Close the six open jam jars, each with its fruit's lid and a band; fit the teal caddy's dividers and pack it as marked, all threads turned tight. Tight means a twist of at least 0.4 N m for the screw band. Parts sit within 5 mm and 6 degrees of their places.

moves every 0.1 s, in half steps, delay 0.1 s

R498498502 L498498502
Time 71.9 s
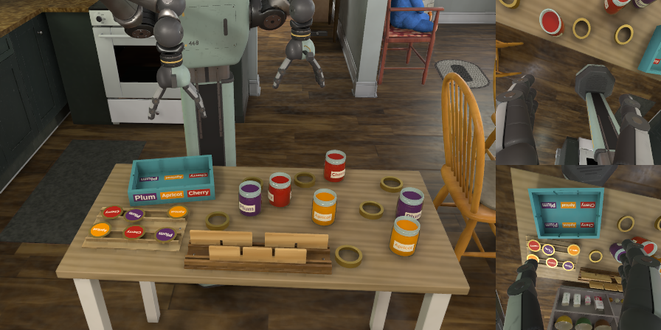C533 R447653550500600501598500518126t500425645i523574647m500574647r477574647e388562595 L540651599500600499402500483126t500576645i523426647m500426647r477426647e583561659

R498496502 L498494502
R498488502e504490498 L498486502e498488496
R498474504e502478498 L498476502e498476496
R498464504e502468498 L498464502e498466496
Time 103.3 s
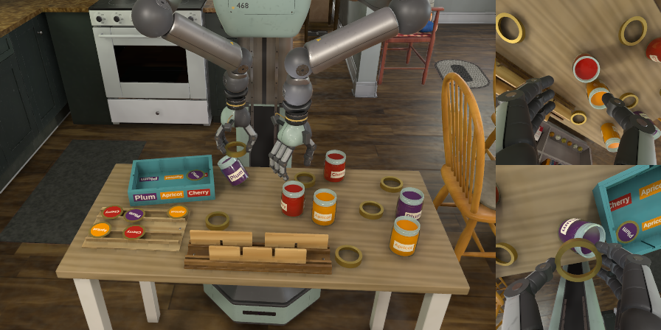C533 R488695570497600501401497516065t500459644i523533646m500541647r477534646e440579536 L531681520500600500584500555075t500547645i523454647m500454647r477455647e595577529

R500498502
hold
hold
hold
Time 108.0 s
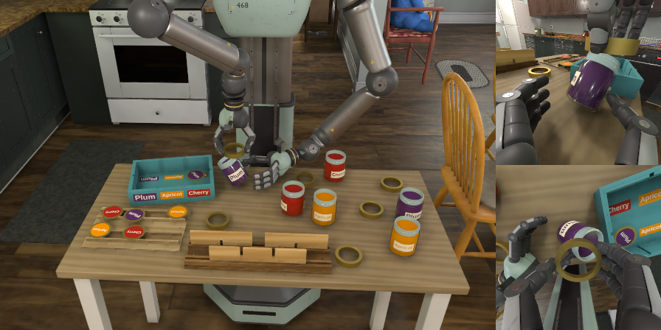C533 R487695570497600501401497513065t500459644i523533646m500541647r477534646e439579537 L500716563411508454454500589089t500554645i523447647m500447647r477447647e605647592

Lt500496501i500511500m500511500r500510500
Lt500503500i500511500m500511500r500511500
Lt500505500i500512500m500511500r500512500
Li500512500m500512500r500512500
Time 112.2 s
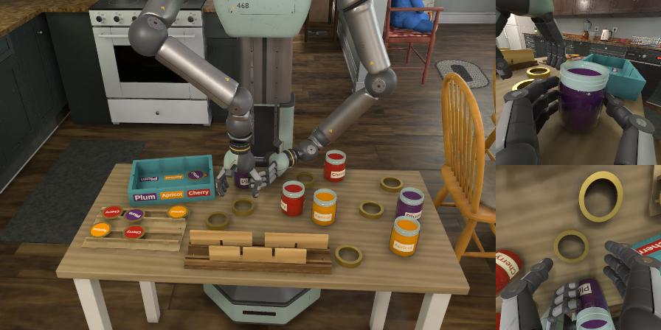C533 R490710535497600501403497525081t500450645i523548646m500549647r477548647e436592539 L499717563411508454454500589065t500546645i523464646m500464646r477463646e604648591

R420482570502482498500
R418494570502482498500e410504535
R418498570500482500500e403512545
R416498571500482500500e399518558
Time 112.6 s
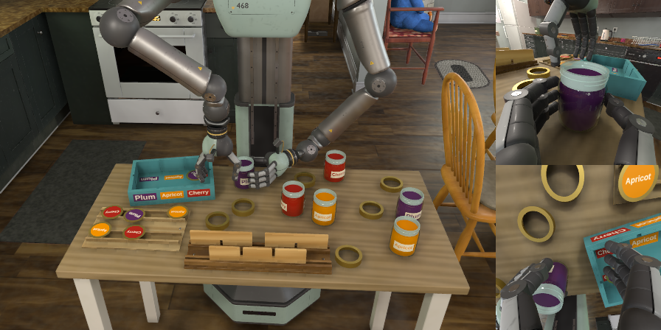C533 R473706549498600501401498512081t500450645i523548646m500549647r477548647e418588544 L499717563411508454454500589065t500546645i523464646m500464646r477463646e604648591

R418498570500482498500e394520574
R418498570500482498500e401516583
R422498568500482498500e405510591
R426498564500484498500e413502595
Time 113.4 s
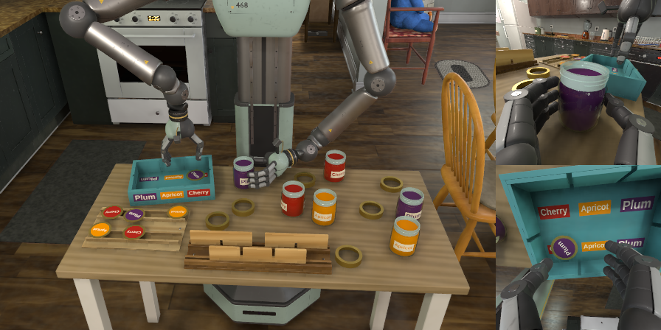C533 R444706574500600500401500490081t500450645i523548646m500549647r477548647e381591577 L498717563411508454454500589065t500546645i523464646m500463646r477463646e604648592

hold
R502500500
hold
Rt500499500i500503500m500501500r500503500
Rt500492502i500512500m500507501r500517500
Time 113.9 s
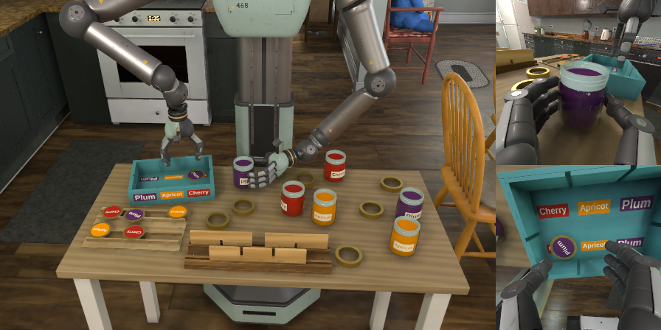C533 R444706574500600501401500490081t500450645i523548646m500549647r477548647e381592578 L498717563411508455454500589065t500546645i523464646m500464646r477463646e604648591

Rt500485502i500534495m500516501r500532496
Rt500481501i500542489m500522500r500543487
Rt500484500i500535487m500518499r500536484
Ri500520489r500522487
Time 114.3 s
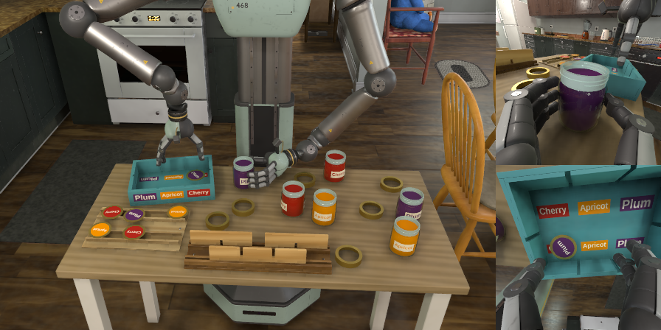C533 R444706574500600501401500490115t500435647i523585641m500567648r477585641e381592578 L498717563411508455454500589065t500546645i523464646m500464646r477463646e604648591

Rt500492498i500510493r500511492
Ri500507494m500501500
Ri500505496r500503497
R502500502t500502499i500504497m500496500
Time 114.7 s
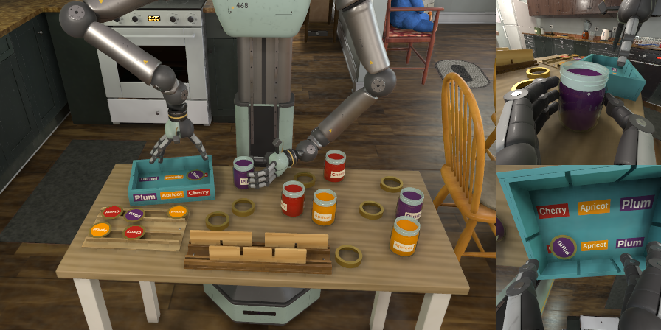C533 R444706574500600501401500490126t500426645i523600631m500574647r477601630e381592578 L498717563411508454454500589065t500546645i523464646m500464646r477463646e604648591

R502502502t500507500m500493500r500501499
R500504502t500510500m500490500
R500508502498498502500t500511500m500490500
R500510502t500509500m500490500
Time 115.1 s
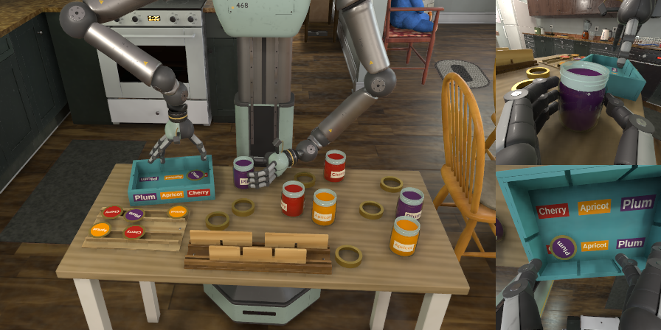C533 R443707574500600500401500490114t500433645i523603629m500565647r477602629e381592578 L498717563411508454454500589065t500546645i523464646m500464646r477463646e604648591

R502512502t500507500m500490500
R502516504t500506500m500489500
R500518504500500502500t500506499m500489499
R500518504t500507499m500489498
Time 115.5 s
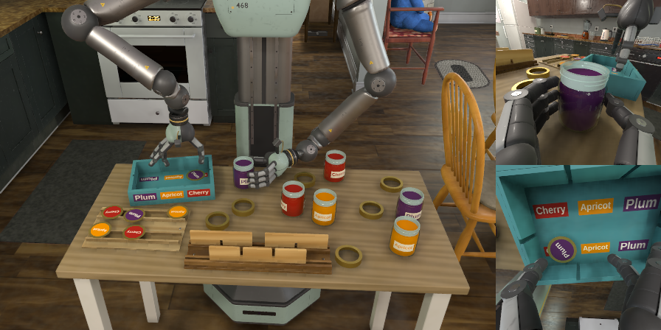C533 R443710574499600500401499489093t500442646i523603629m500552647r477602629e382594577 L498717563411508454454500589065t500546645i523464646m500464646r477463646e604648591

R502518502t500507500m500496500
R502518502500500502500t500508500m500496499
R500518502t500508499m500497498
R500518502t500504499m500496500
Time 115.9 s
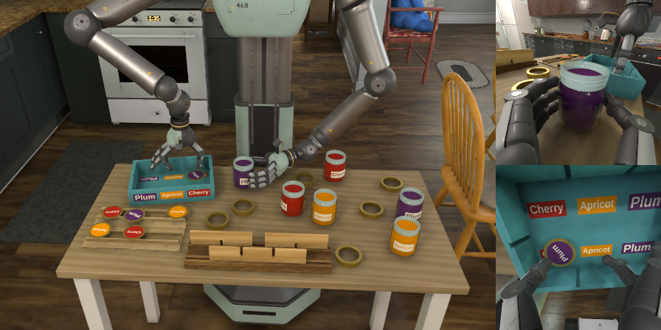C533 R443714575498600500401498489077t500449645i523603629m500544646r477602629e383597576 L498717563411508454454500589065t500546645i523464646m500464646r477463646e604648591

R502516504t500506500i500497502m500484497r500499502
R502514504498500502500t500498500i500499500m500500499r500500501
R500510502t500501500i500501500
R500508502t500503499m500504500
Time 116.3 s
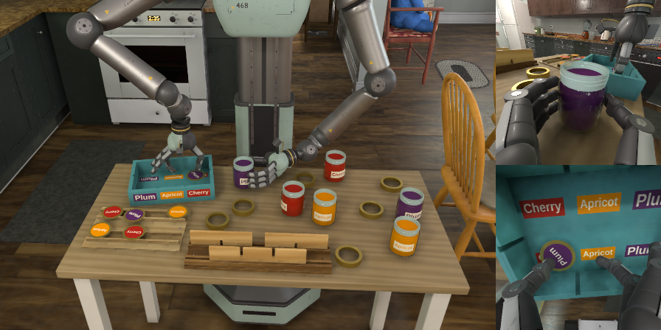C533 R443718575497600499401497489066t500453645i523601630m500537644r477603629e384599576 L498717563411508454454500589065t500546645i523464646m500464646r477463646e604648591

R502506502t500514499i500499501m500483497r500498502
Rt500501500i500501500m500502500r500501499
Rt500500498
hold
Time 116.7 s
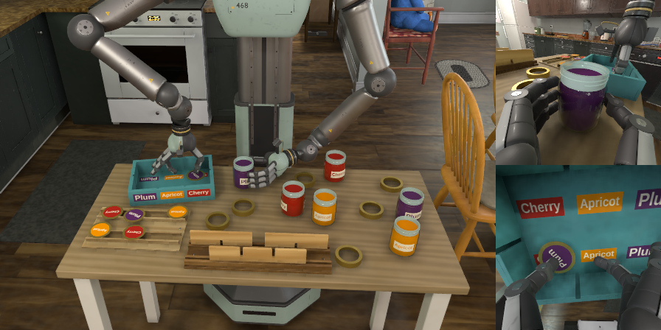C533 R443719575497600499401497489057t500459644i523602629m500534643r477601631e385600576 L498717563411508454454500589065t500546645i523464646m500464646r477463646e604648591

Rr500502498
hold
hold
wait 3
R502506502
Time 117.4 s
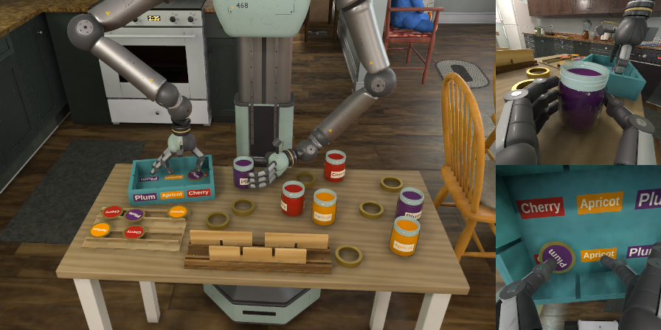C533 R443719575497600499401497489067t500457642i523603629m500542644r477601631e385600576 L498717563411508454454500589065t500546645i523464646m500464646r477463646e604648591

R502512502
R502514502
R500512500
R490508495
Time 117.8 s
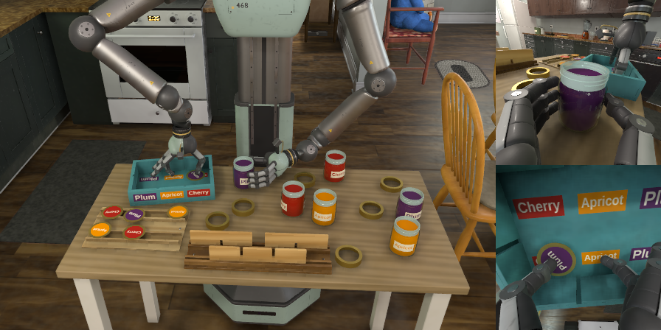C533 R444721575497600499401497489067t500457642i523603629m500542644r477601631e386601576 L498717563411508454454500589065t500546645i523464646m500464646r477463646e604648591

R478506493
R470506490
R467506488
R467506488500500504500
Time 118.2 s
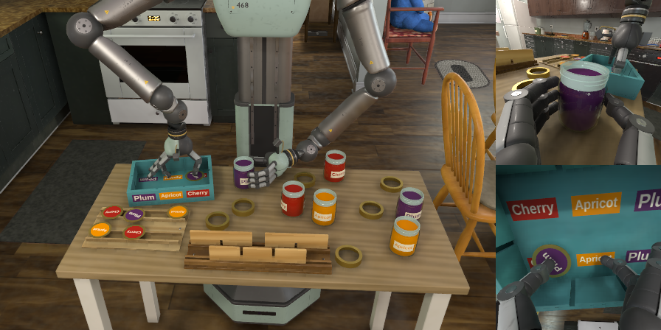C533 R440722573498600500401498488071t500454642i523603629m500542644r477601631e383599578 L499717563411508454454500589065t500546645i523464646m500464646r477463646e604648591

R470504490
R482496495t500505501
R498488500
R524488505500500500500
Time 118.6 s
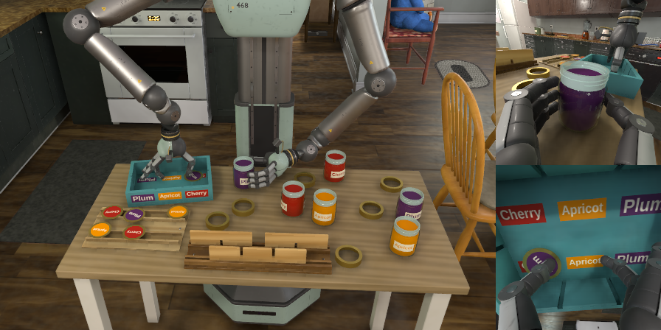C533 R435721571497600500401497489068t500456642i523603629m500542644r477601631e381597580 L498717563411508454454500589065t500546645i523464646m500464646r477463646e604648591

R544492508500500496500t500501500
R544496508t500499499
R532498506500500498500
R518500505t500499500
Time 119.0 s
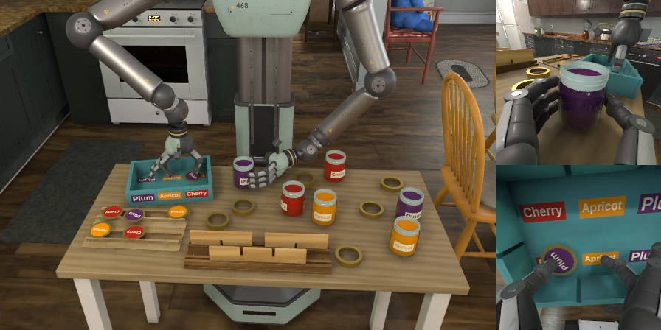C533 R443720572499600500401499488067t500457642i523603629m500542644r477601631e384599577 L498717563411508454454500589065t500546645i523464646m500464646r477463646e604648591

hold
hold
hold
R500498506500488500500t500497503m500503503
R499498510500476500500t500493503m500507503e502492492
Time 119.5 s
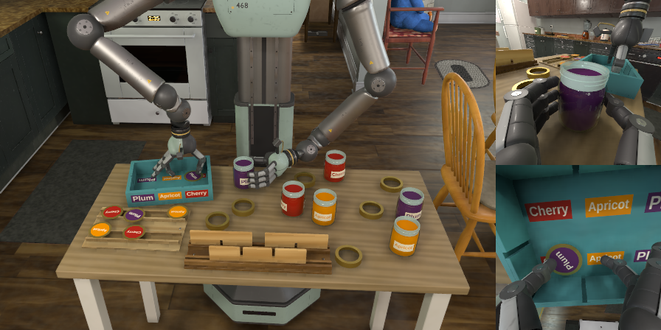C533 R444720573500600500401500488068t500456642i523603629m500542644r477601631e385600576 L498717563411508454454500589065t500546645i523464646m500464646r477463646e604648591

R499496510500474500500t500490502m500509502
R502496508500476500500t500489501m500510501
R502498508500480500500t500488500m500511500
R500498508500484500500t500489500m500511500
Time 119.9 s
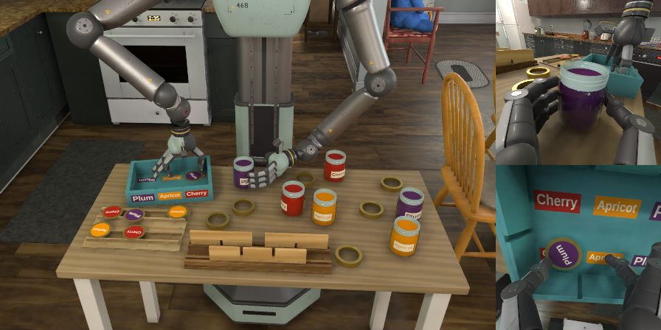C533 R444720574500600500404500471086t500448645i523603629m500551647r477601631e385598575 L498717563411508454454500589065t500546645i523464646m500464646r477463646e604648591

R500498506500486500500
R500498506498490500500
R502498504498494500500
R502498504500496500500
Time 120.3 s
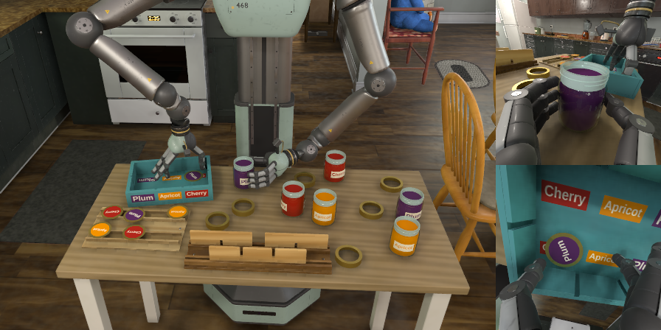C533 R444719575500600500408500461106t500438645i523603629m500561647r477601631e384598575 L498717563411508454454500589065t500546645i523464646m500464646r477463646e604648591

hold
hold
hold
R500506502500500502500
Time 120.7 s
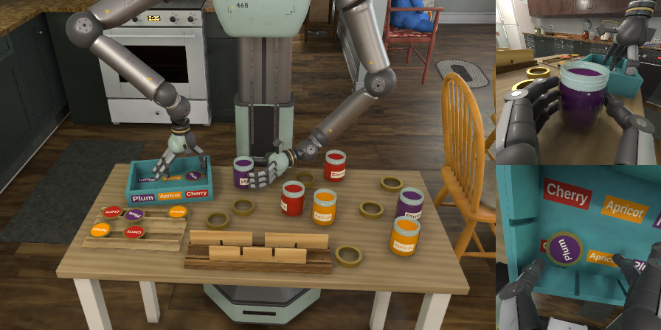C533 R444719576500600500409500459107t500437645i523603629m500562647r477601631e384598575 L498717563411508454454500589065t500546645i523464646m500464646r477463646e604648591

R502510502
R502512502
R500512500
R494506496498500502500
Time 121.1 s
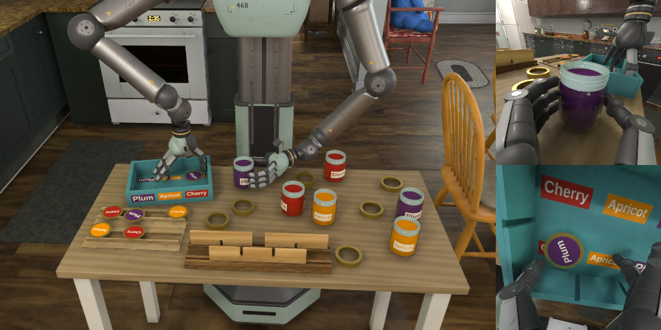C533 R444722576499600500409499459107t500437645i523603629m500562647r477601631e385599575 L498717563411508454454500589065t500546645i523464646m500464646r477463646e604648591

R490500491
R485500485
R481500483500500500500
R481500483t500501500
